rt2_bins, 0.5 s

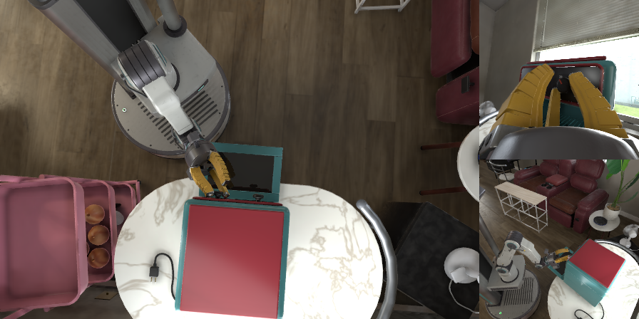R 536 -75 987, 82 -13 56, -36 -88 32, 31. Camera 577 -41 1832, -8 6 -99, 65 76 -1

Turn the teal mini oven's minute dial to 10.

0 128 128 128 129 128 128 143
